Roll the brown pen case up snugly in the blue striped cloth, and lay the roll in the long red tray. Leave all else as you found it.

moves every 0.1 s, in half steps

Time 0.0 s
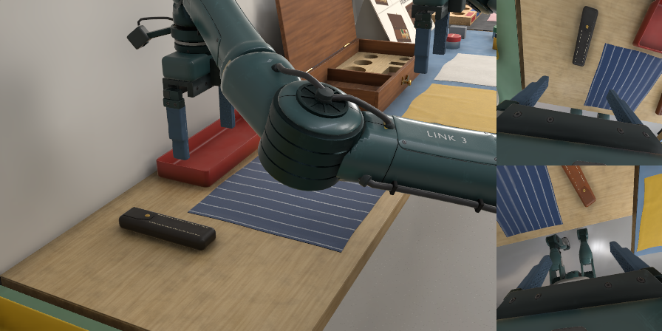C525 R577579510501600500549499587110e616558563 L485587452499600500548500588110e516560390

hold
B503503500
B510510500
B517518500
B521522500
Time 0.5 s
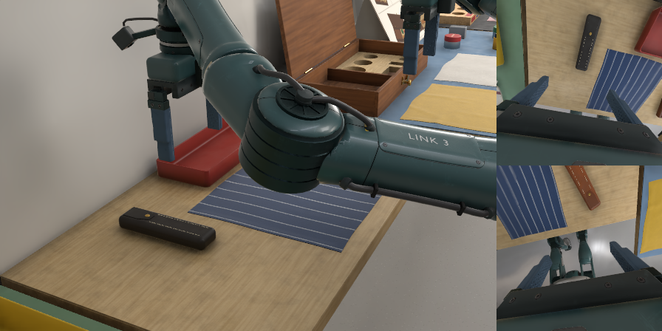C525 R571579508501600500549500587110e611558562 L479587450499600500548500588110e511560388

B519520500
B512512500
hold
hold
hold
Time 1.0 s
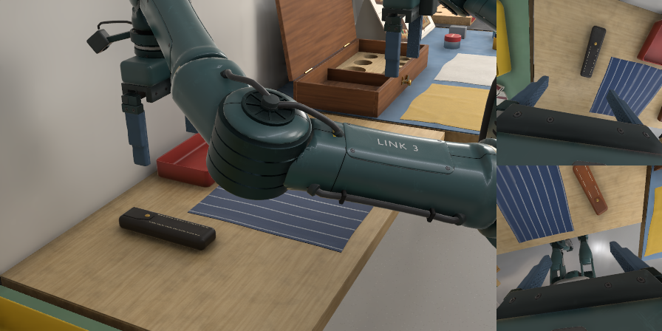C525 R565579506501600500549499587110e604558559 L473586448499600500548500588110e504560386

hold
hold
hold
R494516509500494500460e511502504 L501524502500500500460e500498490
R487534522500488500460e523504511 L503552500500500500460e501498482
R477554537500482500460e536506515 L504578502500500500460e501508477
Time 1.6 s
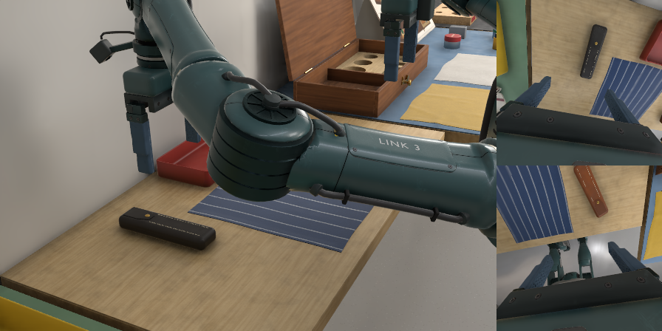C525 R564582508501600500545499589099e606558560 L473592448499600500548500588098e504559384

R472568546500478500500e542504516 L504590502500502500460e497524482
R468580551501474502500e541506515 L504580502499502498460
R464586556500472503500e531522515 L503560500499500498460
R466586558500470503500 L503530500500500500460
R466584558500472503500 L503510500500500500460
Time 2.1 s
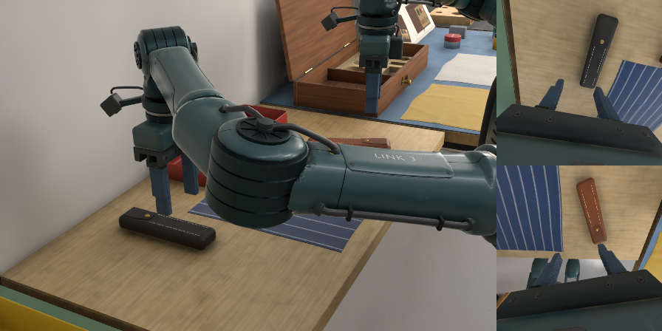C525 R555603522500600500523500597068e615563564 L474609449500600499548501588053e503565381

R466572552501480502500
R470558547500490500500
R476542538
R481530529
R489514516
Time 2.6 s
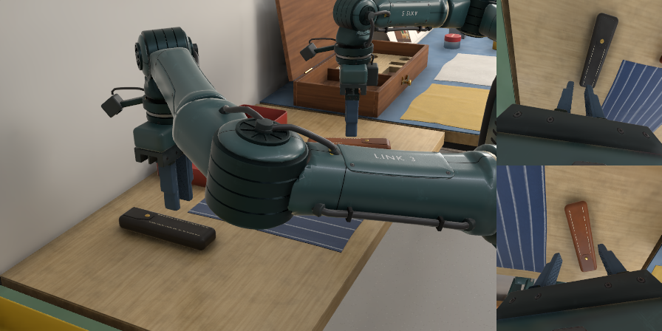C525 R548617533501600500513500599068e615571566 L474609449500600500548500588022e503565381

hold
hold
hold
hold
R504512505
R506526508501502502500
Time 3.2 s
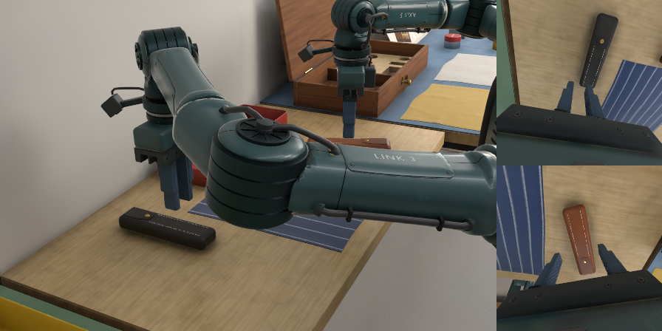C525 R548618534500600500513500599068e615572566 L474609449500600500548500588022e503565381

R505536506
R500538503
R500536500
R500530500
R500518500
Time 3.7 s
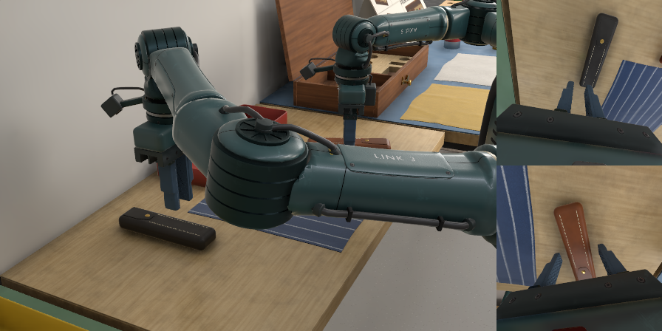C525 R548628535500600500514500599068e616575566 L474609449500600500548500588022e503565381

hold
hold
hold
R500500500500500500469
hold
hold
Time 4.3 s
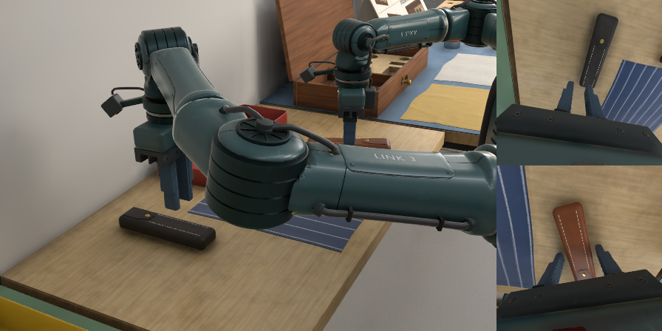C525 R548629535500600500514500599055e616576566 L474609449500600500548500588022e503565381

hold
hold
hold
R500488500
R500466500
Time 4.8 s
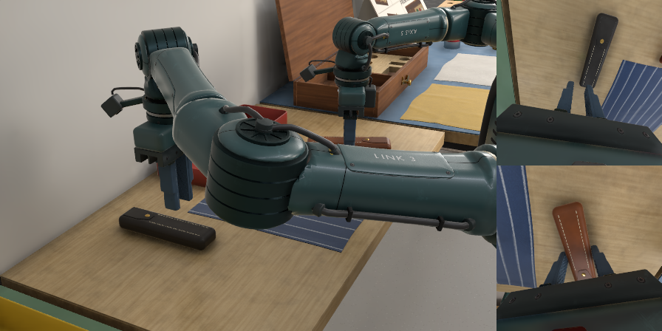C525 R549627535500600500514500599044e616576566 L474609449500600500548500588022e503565381

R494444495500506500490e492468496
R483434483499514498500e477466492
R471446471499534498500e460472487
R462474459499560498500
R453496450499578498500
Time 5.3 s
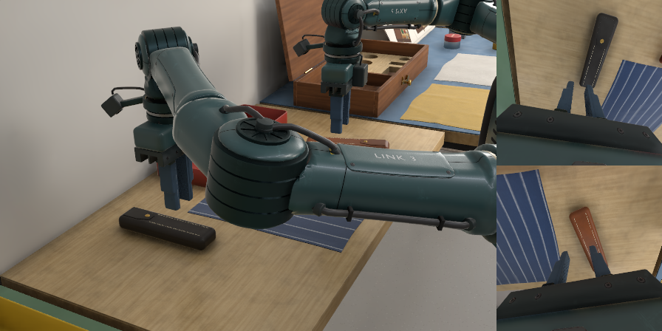C525 R542615528501600500545500589035e609569563 L474609449500600500548500588022e503565381

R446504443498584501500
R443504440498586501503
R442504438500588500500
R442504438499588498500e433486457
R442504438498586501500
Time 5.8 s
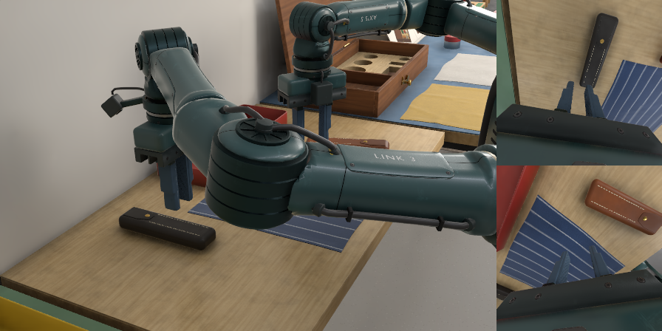C525 R527616512501600500595499531037e591567554 L474609449500600499548500588022e503565381

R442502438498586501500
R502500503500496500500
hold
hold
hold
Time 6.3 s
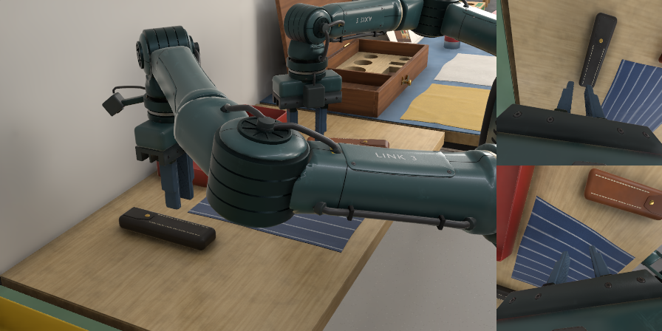C525 R525616511500600500597500525037e588566552 L475609449500600500548500588022e503565381

hold
R509498508500486500530
R519496519500468500500
R529494529500450500500
R533494535501436502500
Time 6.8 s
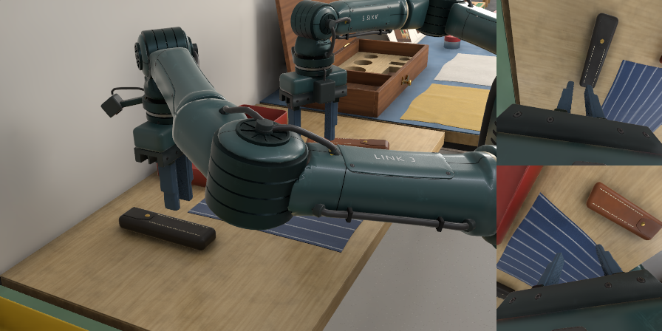C525 R530615515501600500587500550065e591567554 L474609449500600500548500588022e503565381

R539492539501424502500
R541490542500420500500e550500528
R542492543500418500500
R542494543500420500500
R542504543503438500500
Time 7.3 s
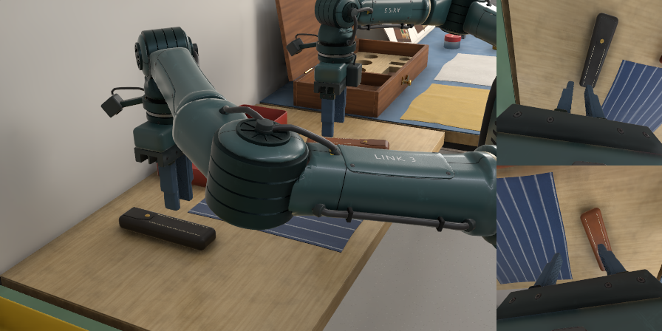C525 R540613526500600499533501595067e604568562 L474609449500600500548500588022e503565381

R540512540503460500500
R535520534500480500500
R526522528
R515514516
hold
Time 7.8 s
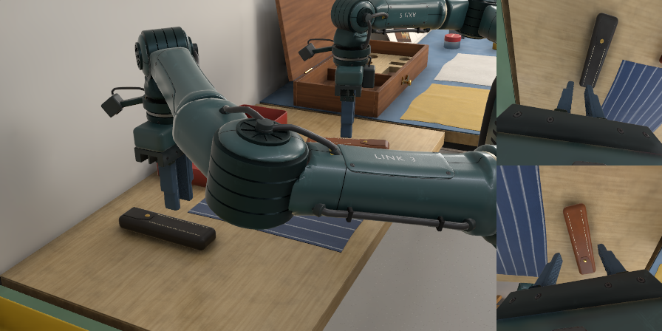C525 R547618533500600500520500598067e615572565 L474609449500600500548500588022e503565381

hold
R500500500
R501502502
R502514506
R502526509502502499500
R500536507
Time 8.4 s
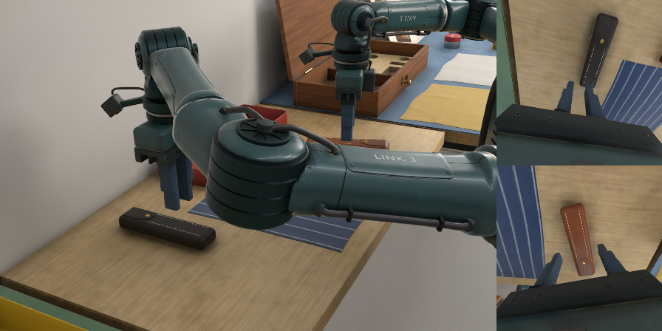C525 R548620534500600500521500598067e615573566 L474609449500600500548500588022e503565381

R500540503
R500538500
R501530502
R500518500
hold
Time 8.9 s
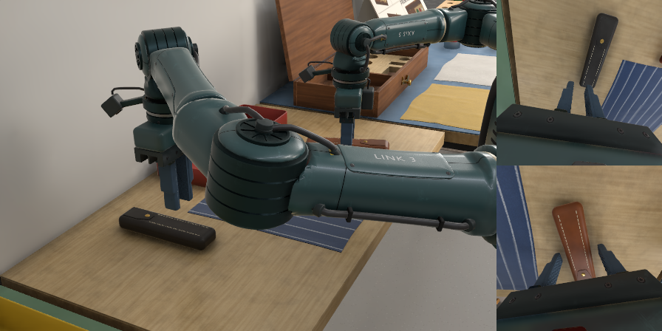C525 R548629535500600501521499598067e615576566 L474609449500600500548500588022e503565381

R500500500
R500500500
R500500500500500500467
hold
hold
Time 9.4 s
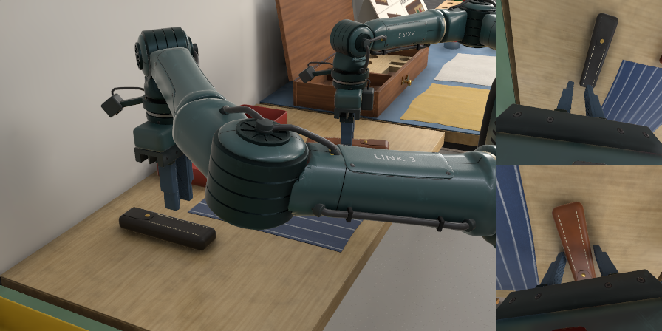C525 R548629535500600501521499598048e615576566 L474609449500600500548500588022e503565381

hold
hold
hold
R500496500
R500478500
R499456498498502501500e499478498
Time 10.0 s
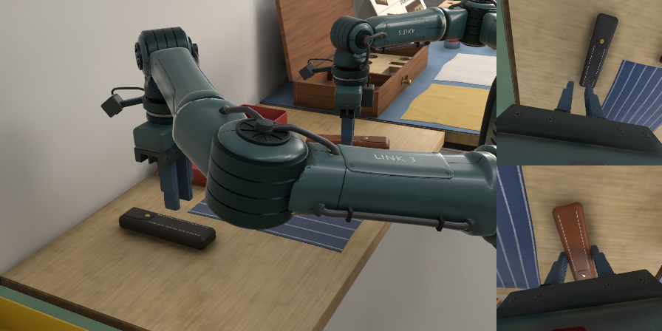C525 R548626535500600500521499598044e615576566 L474609449500600500548500588022e503565381

R490438490498510501500e485468494
R479436478499520498500e470470490
R467458465499544498500e453474483
R458484454499568498500
R450500445500582500500
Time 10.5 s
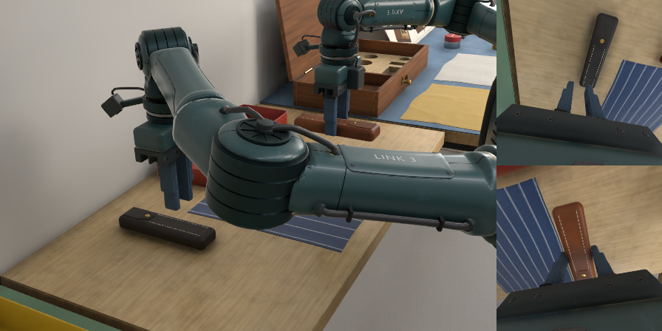C525 R540615526501600500557500582044e607569563 L474609449500600499548500588022e503565381

R444502442500584500500
R442502438498584501500
R442502438497584500500
R442504438497584500500
R441504437500586500500
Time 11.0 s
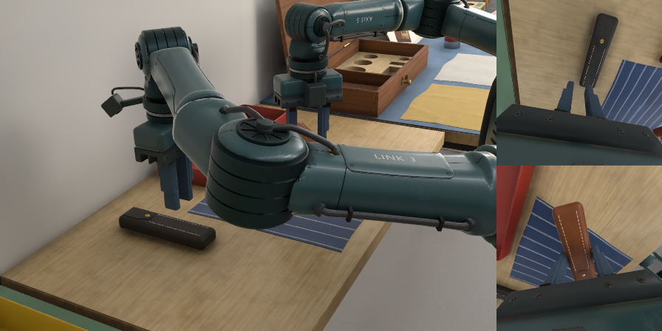C525 R525616510501600499598500520044e589567553 L474609449500600499548500588022e503565381

R444504437500584500500
R445504439500584500500e444486444
R449508448500578500500
R458514457500568500500
R473530470498542501500 L500500500
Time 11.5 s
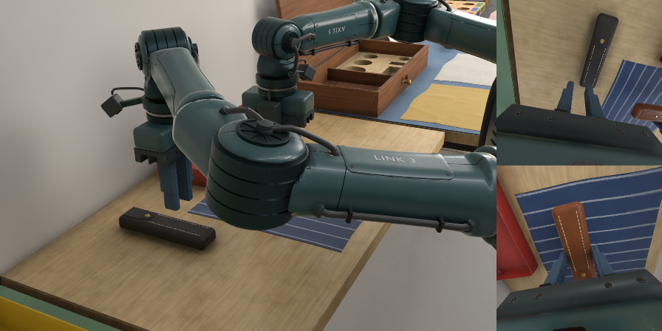C525 R512619496501600500589499454044e574565539 L474609449500600500548500588022e503565381

R485544483
R494548495
R499540498500500500500
R500522500
R500508500
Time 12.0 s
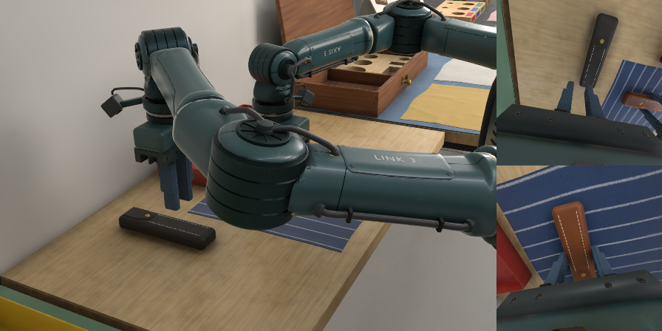C525 R510628495500600500587500451044e572570537 L474609449500600500548500588022e503565381

hold
hold
R500500500500500500514
R500500500500500500512
hold
hold
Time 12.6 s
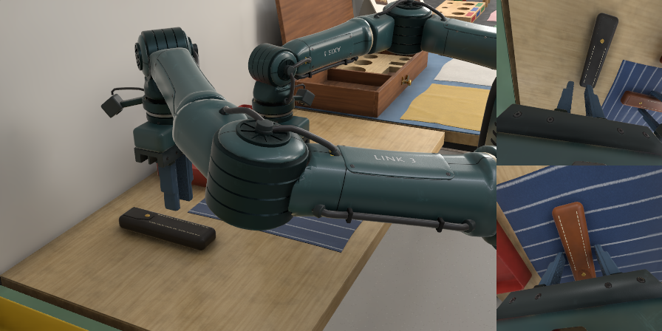C525 R510628495500600500587500451056e572570537 L474609449500600500548500588022e503565381

R500498500
R500482500
R501464502
R501456502
R500462500
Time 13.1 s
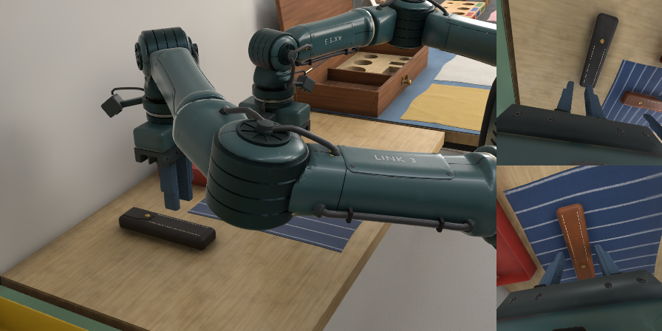C525 R511621495500600500587500451056e573567537 L474609449500600500548500588022e503565381

R499478498
R500492500
hold
hold
R499500508500484500465 L501504512
